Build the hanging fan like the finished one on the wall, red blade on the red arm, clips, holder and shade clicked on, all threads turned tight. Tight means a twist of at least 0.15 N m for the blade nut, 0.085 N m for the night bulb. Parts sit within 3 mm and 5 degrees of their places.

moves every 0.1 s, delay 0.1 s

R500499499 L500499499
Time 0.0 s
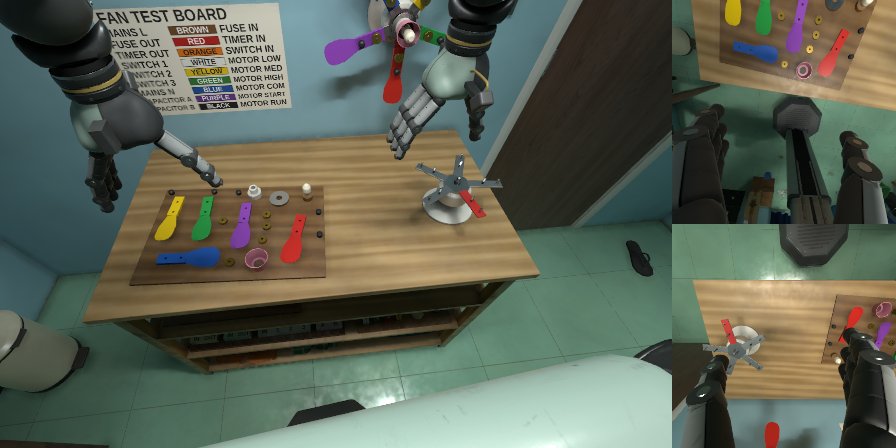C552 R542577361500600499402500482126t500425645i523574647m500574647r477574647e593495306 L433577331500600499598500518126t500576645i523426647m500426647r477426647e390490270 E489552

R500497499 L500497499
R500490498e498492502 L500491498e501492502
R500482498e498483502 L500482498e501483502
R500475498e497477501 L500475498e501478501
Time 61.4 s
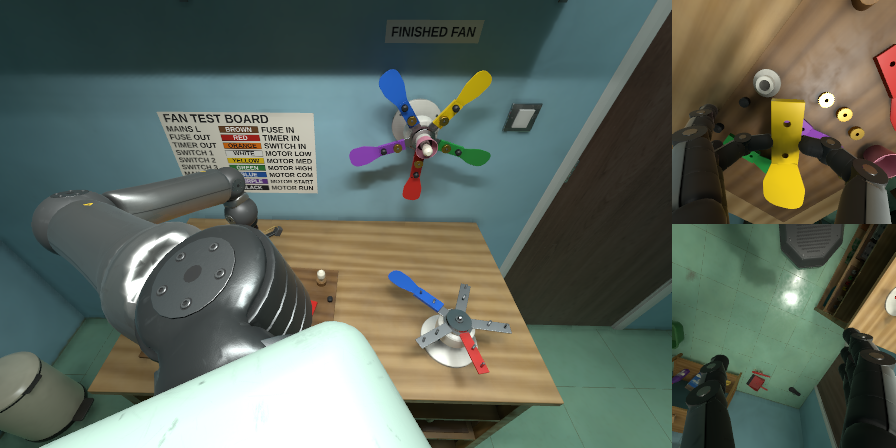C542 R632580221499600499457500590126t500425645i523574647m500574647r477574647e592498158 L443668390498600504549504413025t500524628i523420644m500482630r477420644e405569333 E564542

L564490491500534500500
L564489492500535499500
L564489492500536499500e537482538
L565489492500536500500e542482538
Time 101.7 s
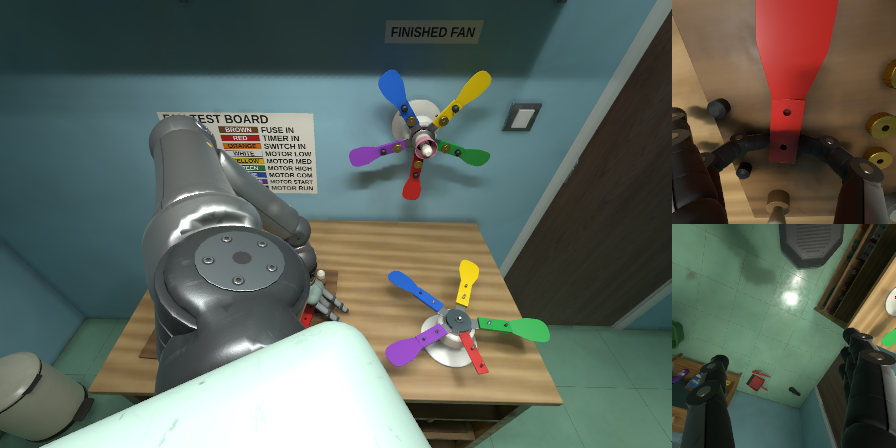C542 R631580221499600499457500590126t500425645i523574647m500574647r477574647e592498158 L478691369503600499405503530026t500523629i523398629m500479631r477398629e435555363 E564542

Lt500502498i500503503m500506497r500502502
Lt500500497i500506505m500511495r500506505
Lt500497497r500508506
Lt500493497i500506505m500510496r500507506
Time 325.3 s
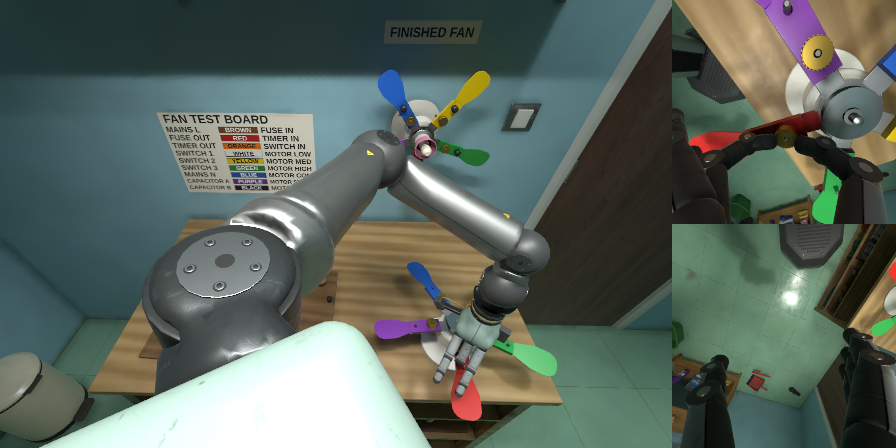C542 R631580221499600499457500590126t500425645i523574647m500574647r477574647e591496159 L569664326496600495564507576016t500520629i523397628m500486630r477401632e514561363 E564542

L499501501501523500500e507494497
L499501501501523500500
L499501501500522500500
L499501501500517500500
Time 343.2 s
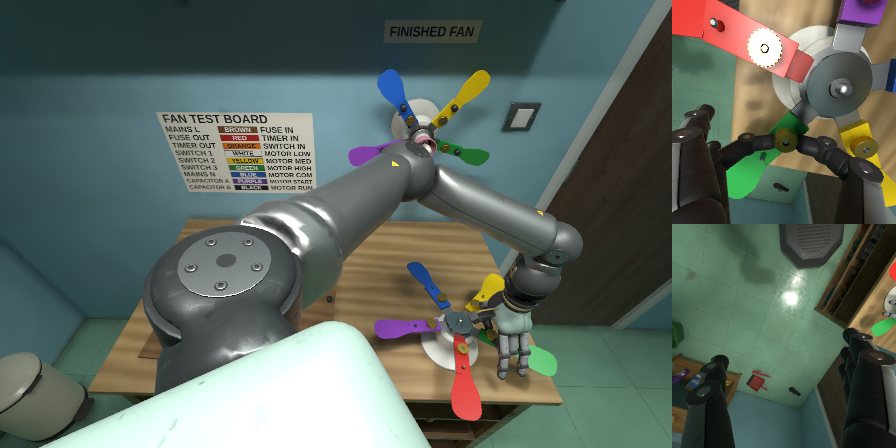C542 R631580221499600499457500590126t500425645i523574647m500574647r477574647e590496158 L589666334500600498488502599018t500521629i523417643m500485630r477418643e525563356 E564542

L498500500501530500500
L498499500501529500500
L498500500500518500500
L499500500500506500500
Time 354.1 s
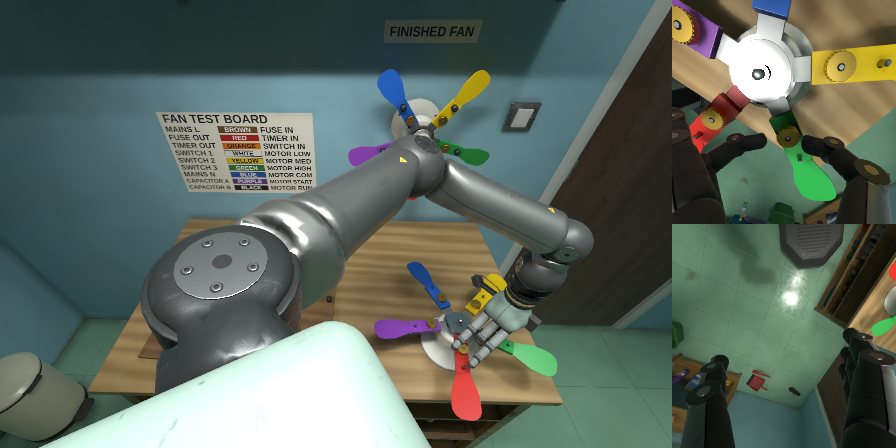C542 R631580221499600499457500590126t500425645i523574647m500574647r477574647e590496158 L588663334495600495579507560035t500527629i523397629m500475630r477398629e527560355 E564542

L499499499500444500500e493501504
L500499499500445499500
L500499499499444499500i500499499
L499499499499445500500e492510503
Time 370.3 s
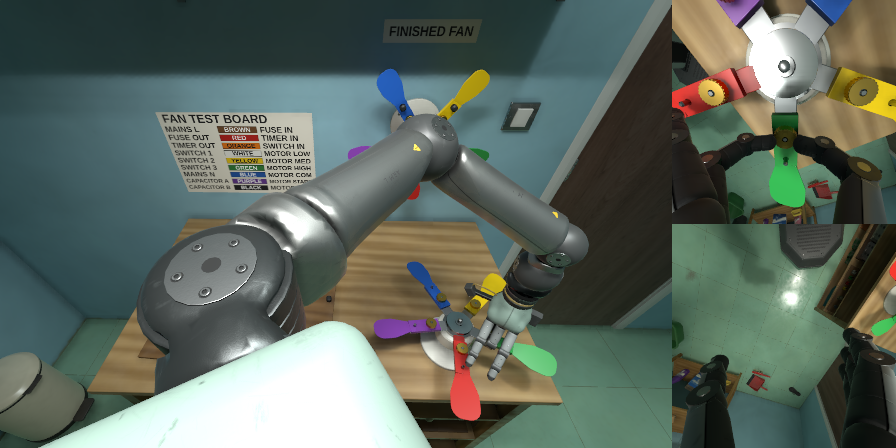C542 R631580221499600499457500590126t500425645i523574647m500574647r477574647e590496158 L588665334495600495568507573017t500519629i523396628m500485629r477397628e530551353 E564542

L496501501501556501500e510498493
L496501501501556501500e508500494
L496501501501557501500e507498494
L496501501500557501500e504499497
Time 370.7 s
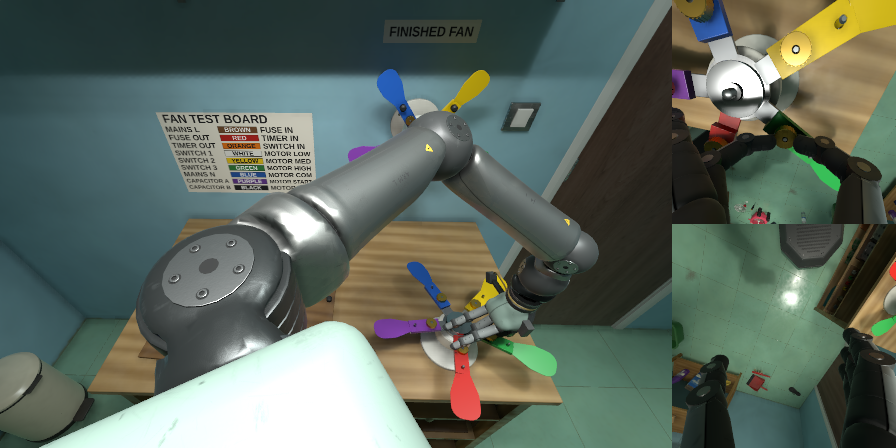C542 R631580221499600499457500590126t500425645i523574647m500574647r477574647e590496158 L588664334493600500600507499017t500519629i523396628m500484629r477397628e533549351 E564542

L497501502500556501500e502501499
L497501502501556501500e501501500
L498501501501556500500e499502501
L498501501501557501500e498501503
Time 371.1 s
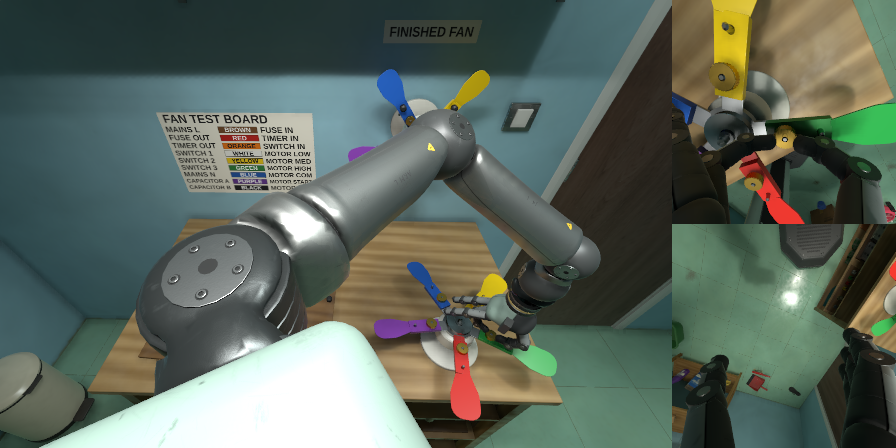C542 R631580221499600499457500590126t500425645i523574647m500574647r477574647e590496159 L588664335496600505566507425017t500519629i523396628m500484630r477397628e534548350 E564542

L499501501501556501500e499500501
L499501501500552501500
L499501501500532500500
L499501500500512500500
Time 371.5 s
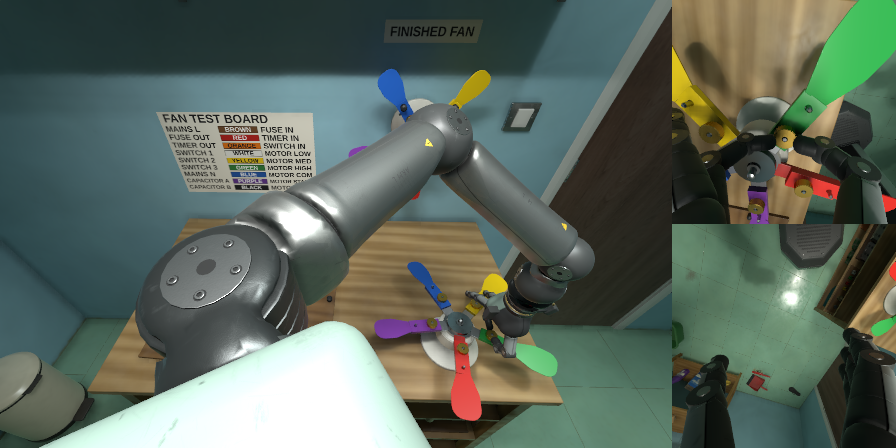C542 R631580221499600499457500590126t500425645i523574647m500574647r477574647e590496158 L588664335500600507495507400017t500519629i523396628m500484630r477397628e533546351 E564542

hold
hold
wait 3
L499501500500499500500t500492496m500511494
L499501500500498500500t500501500m500501500
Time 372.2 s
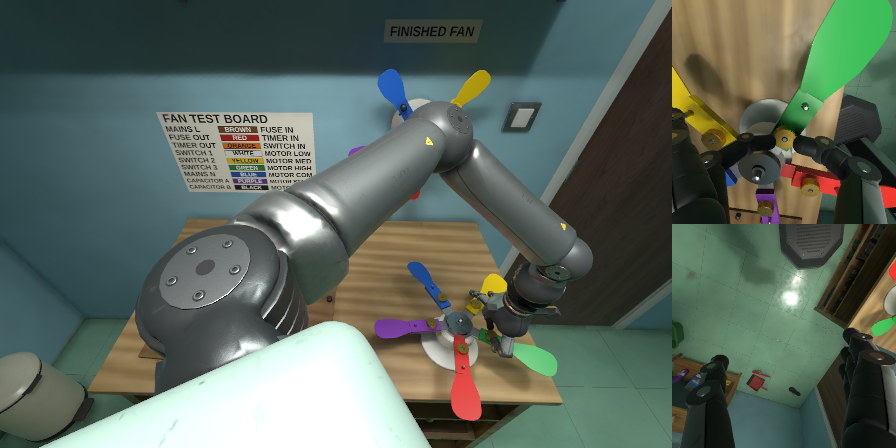C542 R631580221499600499457500590126t500425645i523574647m500574647r477574647e590496159 L588664335501600507490507401017t500519629i523396628m500484630r477397628e533545351 E564542

Lm500499500
L499501500500497500500
L499499500500483500500t500501500m500498500
L498498500500467499500t500502500
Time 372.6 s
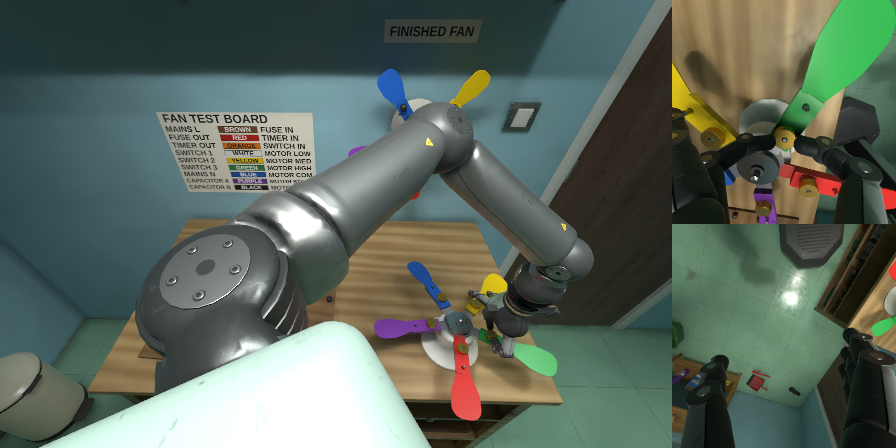C542 R631580221499600499457500590126t500425645i523574647m500574647r477574647e590496158 L588664335500600507496507400018t500519629i523396628m500484629r477397628e533546351 E564542

L498497500500460499500t500506500m500495500
L498498500499458500500t500510501m500492501
L498499500499457500500t500508500i500501501r500501501
L498499499500457499500t500504500
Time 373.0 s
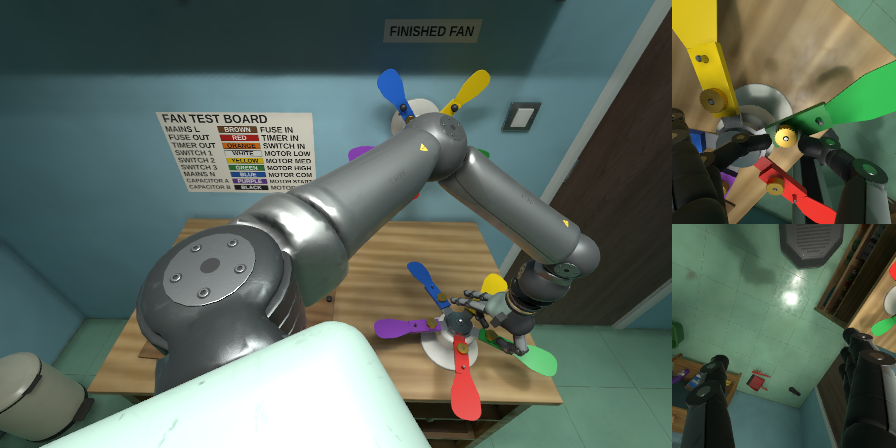C542 R631579221499600499457500590126t500425645i523574647m500574647r477574647e590496158 L588664335496600506554507416030t500525629i523396628m500478630r477397628e532550352 E564542

L498499499500458499500
L498500499500458500500
L499499499500457500500
L499499499500458499500
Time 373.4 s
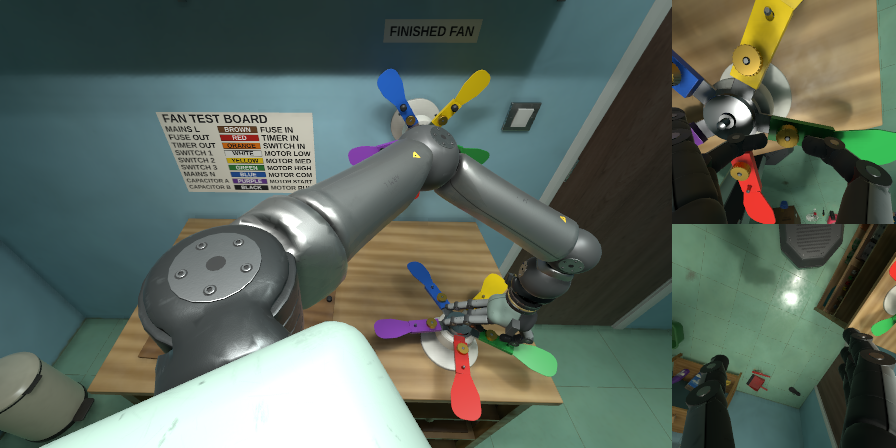C542 R631579221499600499457500590126t500425645i523574647m500574647r477574647e590496158 L587664335493600503593507465035t500528629i523397629m500475630r477398629e531555352 E564542

L499499499500458499500
L499500499499457500500e499508500
L498500499499457500500
L499499499500458499500e497504502
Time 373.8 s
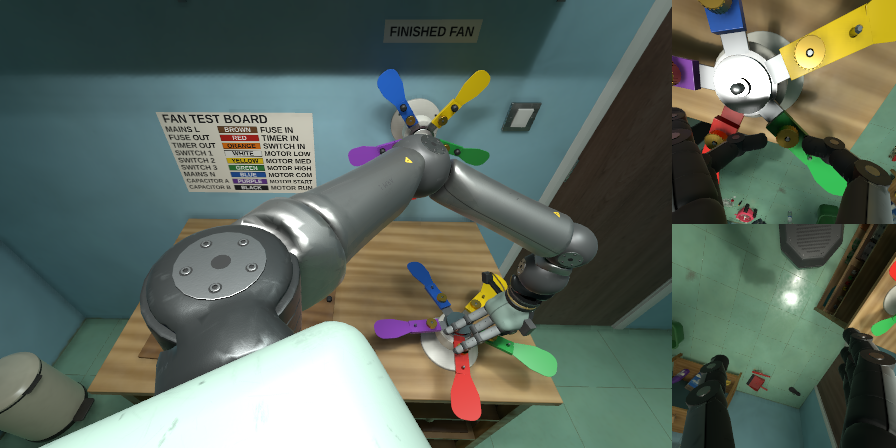C542 R631580221499600499457500590126t500425645i523574647m500574647r477574647e590496158 L587664334493600498596507527035t500528629i523397629m500475630r477398629e529559354 E564542

L499499499500457499500e498500502
L499499499499458500500
L499500499499458500500
L499500499500458499500
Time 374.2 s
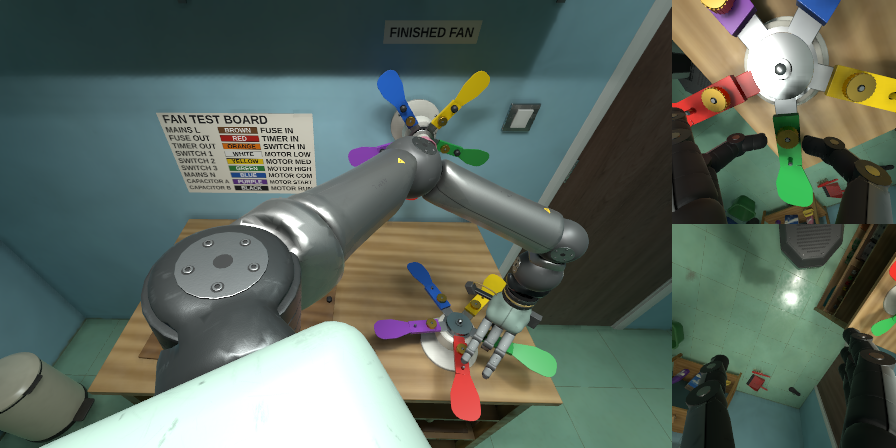C542 R631580221499600499457500590126t500425645i523574647m500574647r477574647e590496158 L588664334496600494560507580035t500528629i523397629m500475630r477398629e527560355 E564542

L499499499500458499500
L499499500500458500500
L500499500499458500500
L500499500499458499500
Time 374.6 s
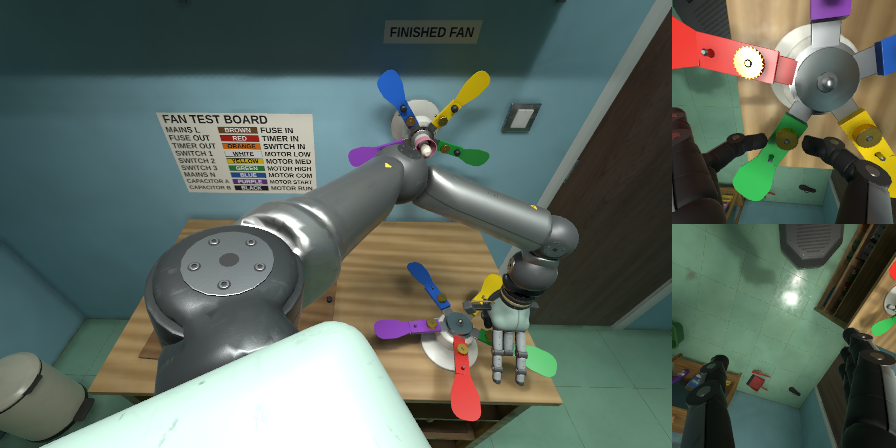C542 R631580221499600499457500590126t500425645i523574647m500574647r477574647e590496158 L588664334500600493501507600035t500528629i523397629m500475630r477398629e523565357 E564542

L499500500500457500500e494507502
L500499499500458500500
L500500499500457500500
L499501500500461499500
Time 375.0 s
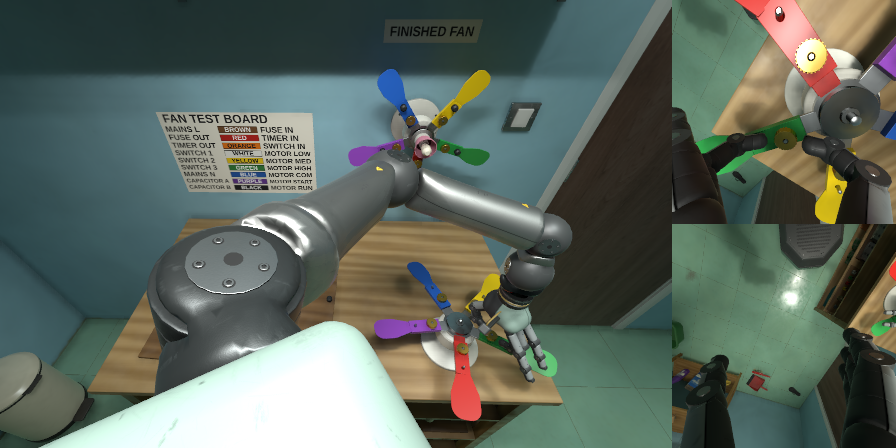C542 R631580221499600499457500590126t500425645i523574647m500574647r477574647e590496158 L588664334504600495441507580035t500528629i523397629m500475630r477398629e520568358 E564542

L499502500500476499500
hold
L499500499500499500500
L499500499
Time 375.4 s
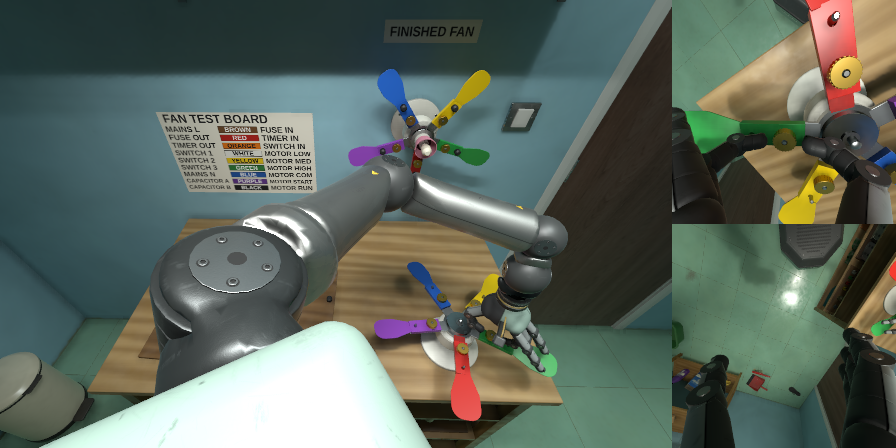C542 R631580221499600499457500590126t500425645i523574647m500574647r477574647e590496158 L588665334506600496420507560035t500528629i523397629m500475630r477398629e518571359 E564542

hold
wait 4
L500499501t500495500m500503500
L501499502500501500500t500492500m500507500
Lt500489500m500510500
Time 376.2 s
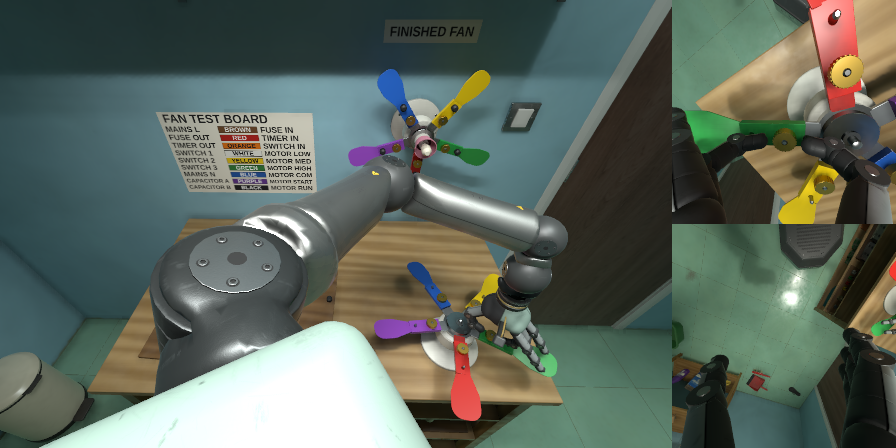C542 R631580221499600499457500590126t500425645i523574647m500574647r477574647e590496158 L589665335506600496420507560033t500526629i523397629m500476630r477398629e518571359 E564542

Lt500497500m500502500
Lt500496498i500502501m500507496r500501502
Lt500491494i500504504m500517489r500503503
Lt500483489i500506505m500527481r500506505
Lt500483489i500506505r500506505
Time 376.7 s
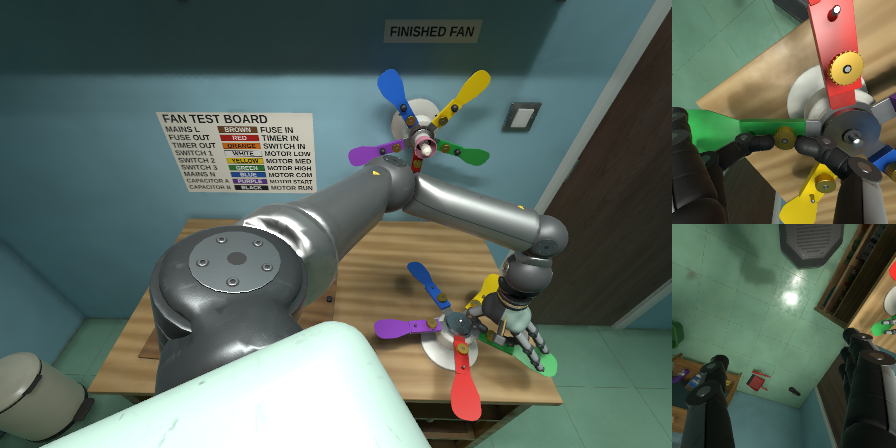C542 R631580221499600499457500590126t500425645i523574647m500574647r477574647e590496158 L589665335506600496421507561019t500520628i523399631m500484628r477398630e519571359 E564542

Lt500480488i500506505m500528482r500506505
Li500506505r500506505
Lt500480487i500507505m500529481r500507505
Lr500507505
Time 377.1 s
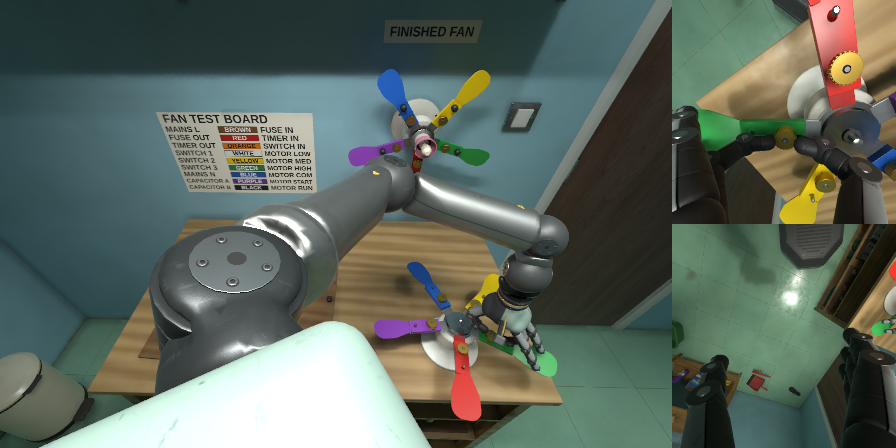C542 R631580221499600499457500590126t500425645i523574647m500574647r477574647e590496158 L589665335505600496421507561018t500519629i523405636m500484629r477405635e519571359 E564542

Li500493494r500493494
Li500488491r500487490
Li500487490
Li500492493
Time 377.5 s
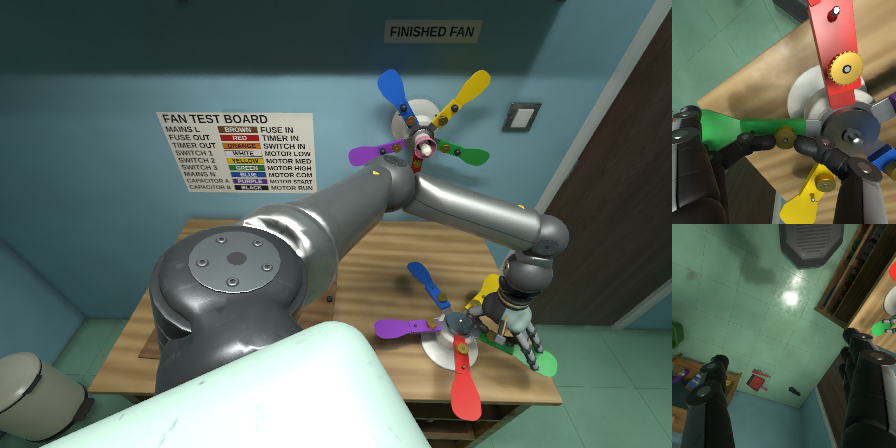C542 R631580221499600499457500590126t500425645i523574647m500574647r477574647e590496158 L589665335505600496421507561018t500519629i523404635m500484630r477404634e519571359 E564542

hold
hold
Li500497497
hold
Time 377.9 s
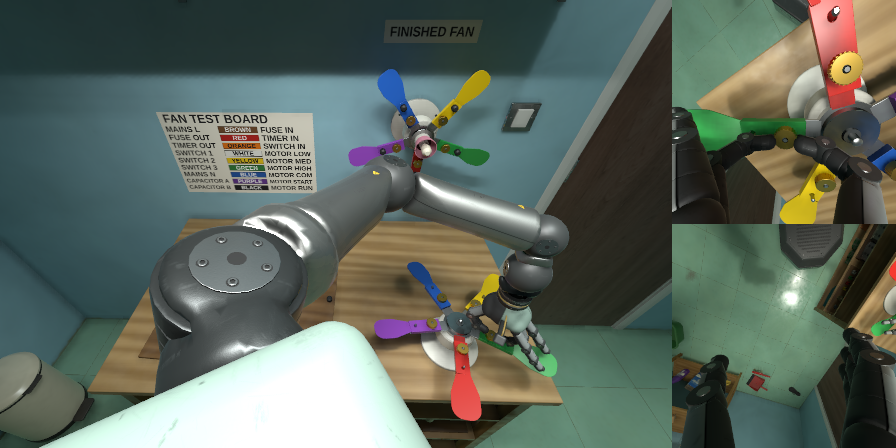C542 R631580221499600499457500590126t500425645i523574647m500574647r477574647e590496158 L589665335505600496421507561018t500519629i523398630m500484630r477397629e519571359 E564542

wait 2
L499500499500523500500
L498500499500546500500e508490498
L498500499500555500500
L498500499501555500500
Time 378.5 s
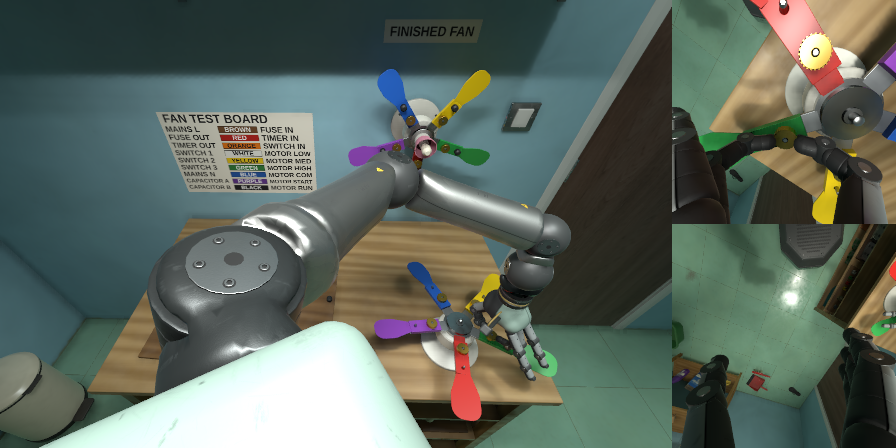C542 R631580221499600499457500590126t500425645i523574647m500574647r477574647e590496158 L589664335503600494454507589018t500519629i523398630m500484630r477397628e520568358 E564542

L497500499501555500500
L497500499500556501500
L497500500500555501500e514487492
L497500500501555500500
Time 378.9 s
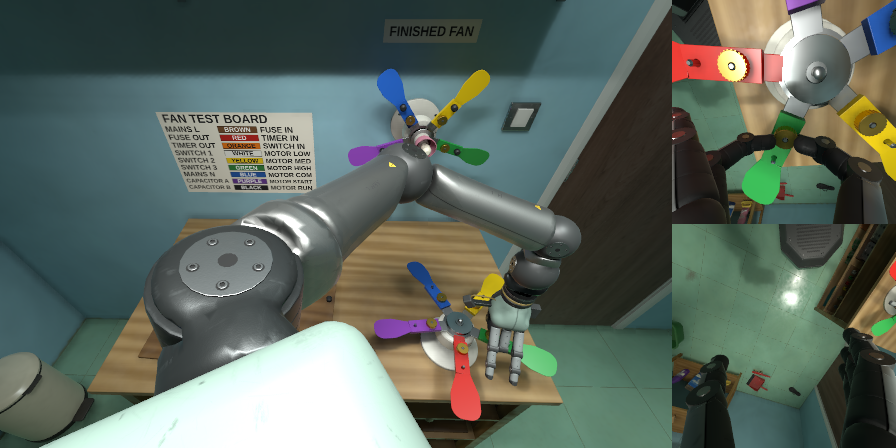C542 R631580221499600499457500590126t500425645i523574647m500574647r477574647e590496158 L588665334497600493534507594018t500519629i523398630m500484630r477397628e524564357 E564542

L497500501501556500500
L497500501501556500500
L497500501501555500500
L497500502501555500500
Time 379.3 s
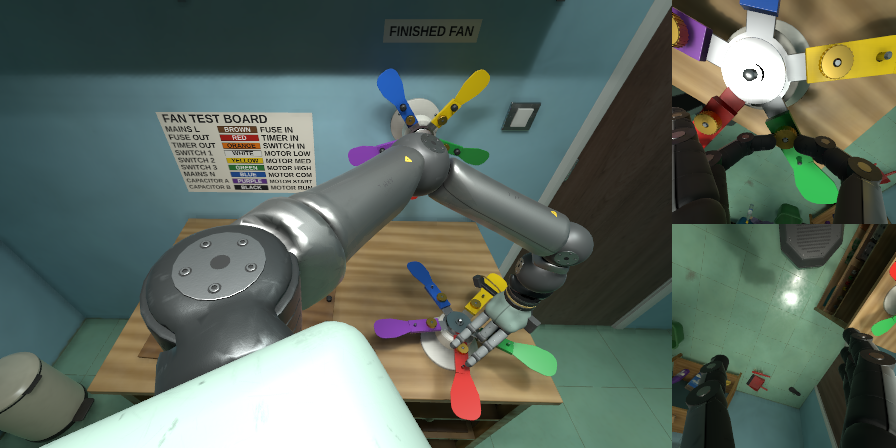C542 R631579221499600499457500590126t500425645i523574647m500574647r477574647e590496159 L588664334494600497592507538018t500519630i523398630m500484630r477397628e529558354 E564542

L498500502500555501500e511486491
L498500502501553501500
L498500502501540500500
L498500501500526500500
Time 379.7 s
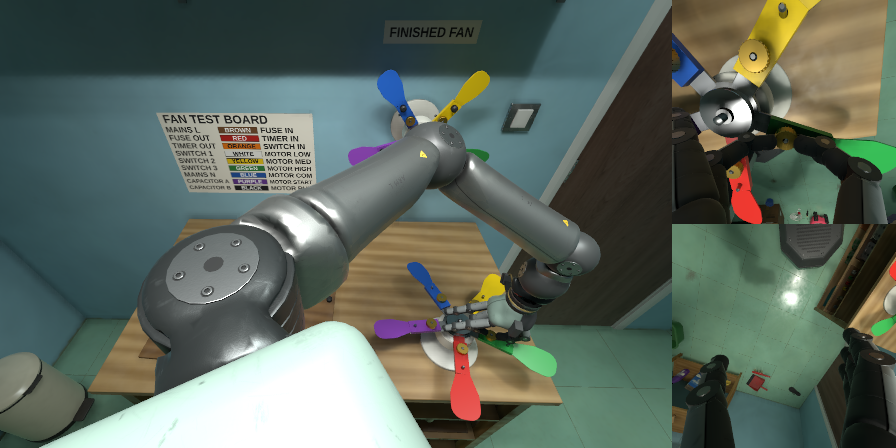C542 R631580221499600499457500590126t500425645i523574647m500574647r477574647e590496158 L588665335493600503592507462017t500519629i523398630m500485630r477397628e532553351 E564542

L498500501500520500500
L498500501500519500500
L498500501500519500500
L498500501500518500500
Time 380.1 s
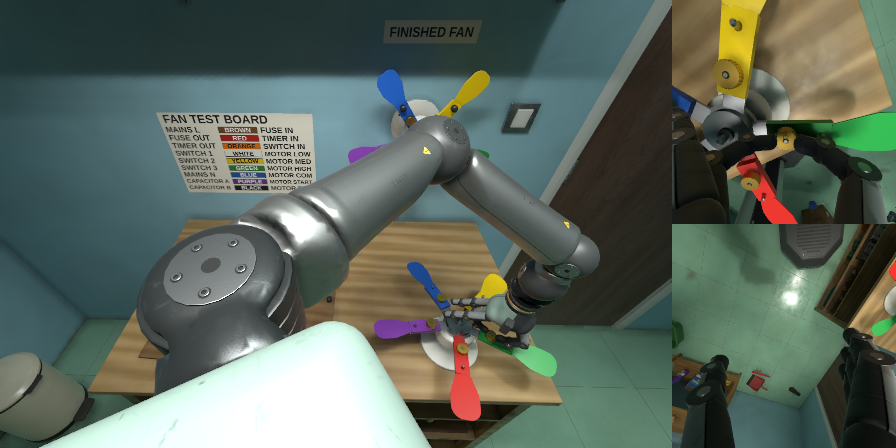C542 R631580221499600499457500590126t500425645i523574647m500574647r477574647e590496158 L588665335495600504576507435016t500519630i523398630m500485630r477397628e533550351 E564542

L498500501500514500500
L498500501500509500500
L498500501500507500500
L498500501501506500500
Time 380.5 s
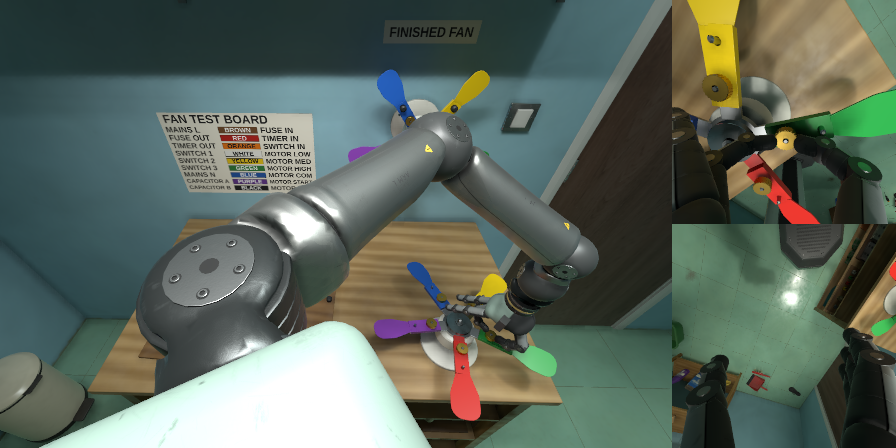C542 R631580221499600499457500590126t500425645i523574647m500574647r477574647e590496158 L588665335495600505563507422016t500519630i523398630m500485630r477397628e533549351 E564542

L498500501501506500500
L499499500500499500500
hold
hold
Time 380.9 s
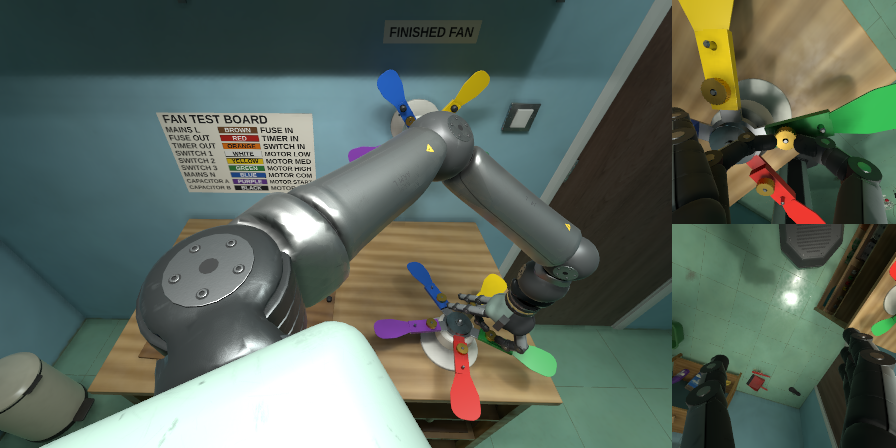C542 R631580221499600499457500590126t500425645i523574647m500574647r477574647e590496158 L588665335495600505560507421016t500519630i523398629m500485630r477397628e533548350 E564542

hold
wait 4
L499499500500506500500
L499499500500511500500
L499499500500508500500
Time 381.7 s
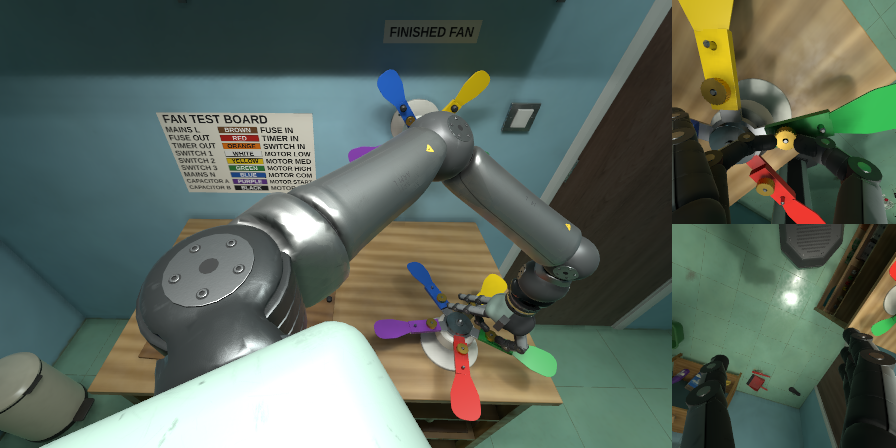C542 R631580221499600499457500590126t500425645i523574647m500574647r477574647e590496158 L588665335496600505558507419016t500519630i523398629m500485630r477397628e534548350 E564542

hold
hold
Lt500484490i500499499m500522486
L499499500500500499500t500494497m500508496
Lt500501500i500499500m500500501
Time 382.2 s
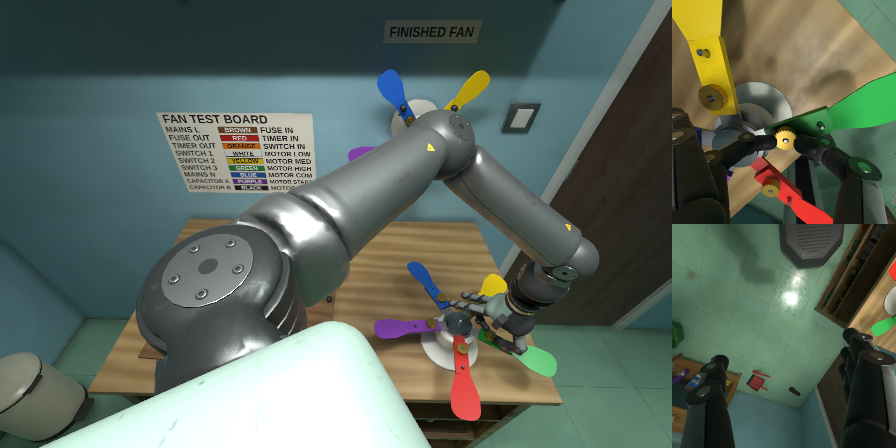C542 R631580221499600499457500590126t500425645i523574647m500574647r477574647e590496158 L588665335496600506552507415016t500519630i523398629m500485630r477397628e534548350 E564542

L499500500500500500500m500499500
Lt500501500
L498499500t500502500i500500501m500498500
L498491500t500504500i500499500m500496500
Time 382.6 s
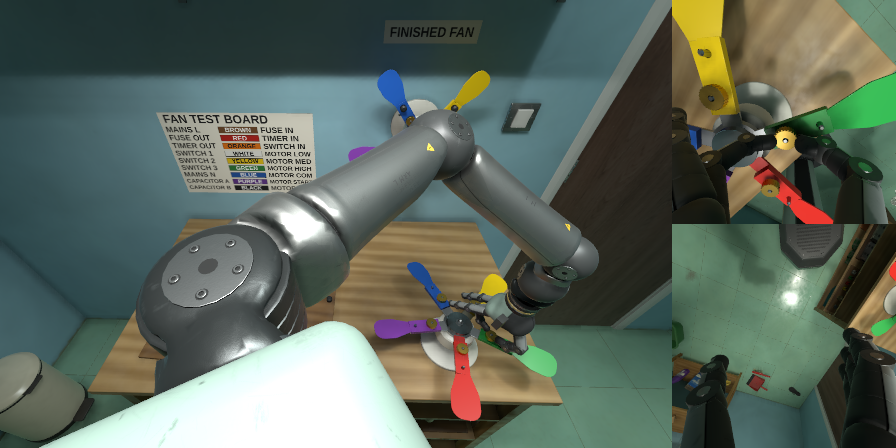C542 R631580221499600499457500590126t500425645i523574647m500574647r477574647e590496158 L588665335496600506553507415018t500520629i523398629m500485630r477397628e534548350 E564542

L498482500500501500500t500507500i500501501m500492501
L498479500t500508499i500501500m500491500
L499482500t500505500r500501500
L499489499t500502500i500499499m500496500
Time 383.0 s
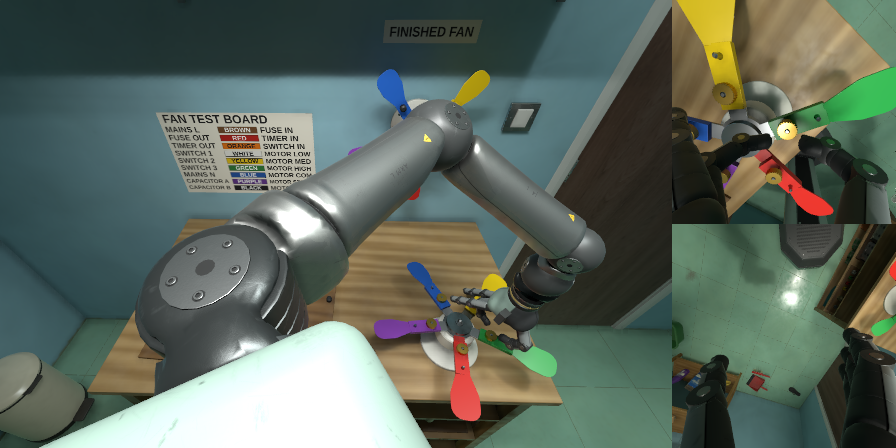C542 R631580221499600499457500590126t500425645i523574647m500574647r477574647e590496158 L588659335496600506552507415030t500526629i523398630m500478630r477397628e532544351 E564542

hold
Lr500499500
Lr500500501
L497500501t500497500m500501500r500500501
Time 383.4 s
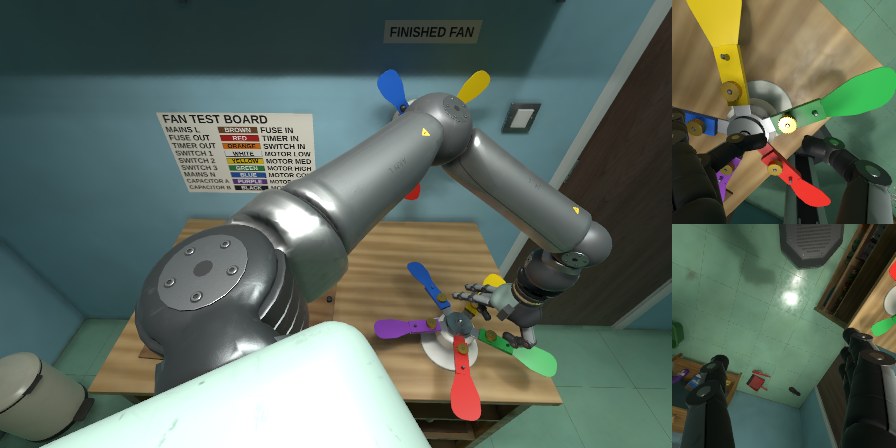C542 R631580221499600499457500590126t500425645i523574647m500574647r477574647e590496158 L588656335496600506552507415035t500528629i523397629m500475630r477397629e532543351 E564542

L487500507499495500500t500497499m500503499
L475500515499488500500t500491497i500504504m500512495r500503502
L461501525500481499500t500498500i500500501m500502500r500500499
L452502532500477499500t500495498i500502502m500508497r500501500
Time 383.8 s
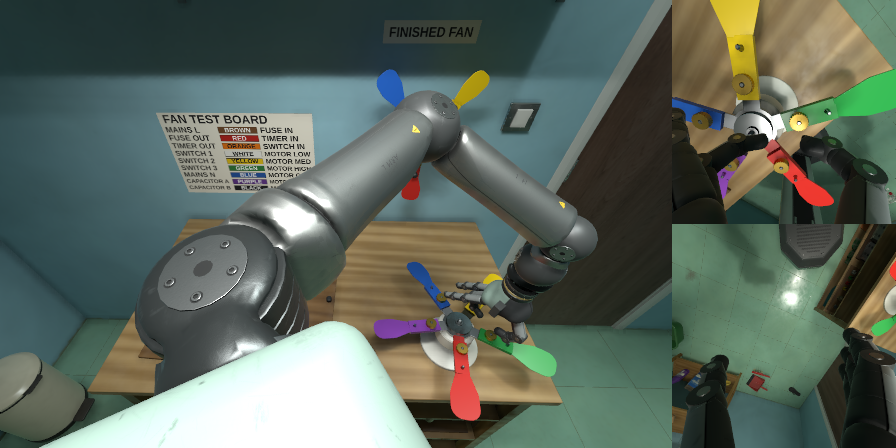C542 R631580221499600499457500590126t500425645i523574647m500574647r477574647e590496158 L583657339496600505559506419029t500525628i523398629m500478629r477398630e527543356 E564542

L447503534499474499500t500502501i500499499m500496503r500498498
L445503535499472500500r500498498e442512527
L442505534499470500500r500495495e441514521
L441507532499470500500i500497497e440511516
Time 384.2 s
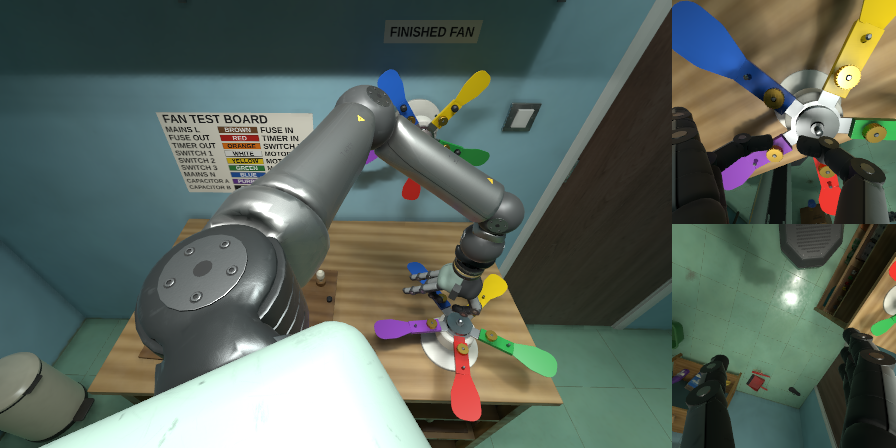C542 R631580221499600499457500590126t500425645i523574647m500574647r477574647e590496158 L562658353495600503585505447025t500523628i523400631m500480630r477403634e505546368 E564542

L442510527500470499500e442511510
L441513523500470500500e442516505
L440516520500470500500e443513500
L441517518500470499500i500497497
